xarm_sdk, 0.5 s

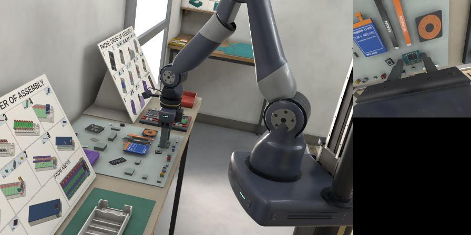R 349 -201 17, 0 0 -100, -32 -95 0, 52. Base. Camera 589 927 584, -21 -90 -39, -98 17 14
arm.set_servo_cartesian([348.6, -201.0, 16.9, 180.0, -0.1, -18.5])
arm.set_gripper_position(404)
base.move(0.0, 0.0, 0.0)

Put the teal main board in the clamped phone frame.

arm.set_servo_cartesian([348.8, -200.2, 13.4, 180.0, -0.1, -18.5])
arm.set_gripper_position(365)
